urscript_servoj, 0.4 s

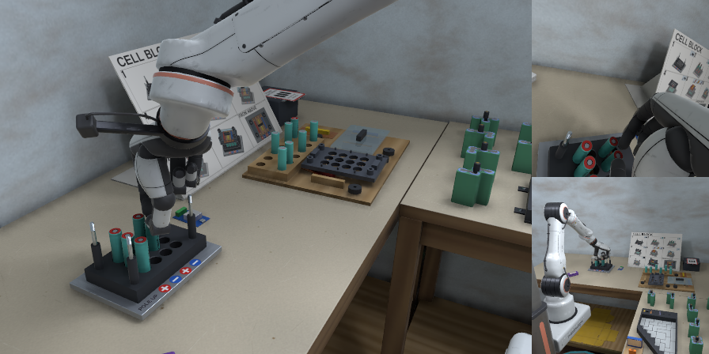R joints -12 13 110 -56 40 72, 676 60 78, 8 6 -99, 82 -57 3, 6, tips 25 47 155, 25 87 157, 9 62 98, -14 58 85, -31 56 77. Torso joints 395. Base. Camera 173 497 469, 51 -74 -44, -83 -56 0
servoj([-0.2119, 0.2273, 1.9159, -0.9807, 0.6940, 1.2597])
rq_move(244)
set_thumb([0.025, 0.047, 0.155])
set_index([0.025, 0.087, 0.157])
set_middle([0.009, 0.062, 0.098])
set_ring([-0.014, 0.058, 0.085])
set_little([-0.031, 0.056, 0.077])
set_torso([0.395])
set_base([0.000, 0.000, 0.0000])

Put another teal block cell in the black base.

servoj([-0.2108, 0.2149, 1.9104, -0.9660, 0.7079, 1.2325])
set_thumb([0.024, 0.047, 0.155])
set_index([0.025, 0.087, 0.156])
set_middle([0.009, 0.062, 0.105])
set_ring([-0.014, 0.058, 0.092])
set_little([-0.029, 0.055, 0.084])
set_base([0.000, 0.000, 0.0001])
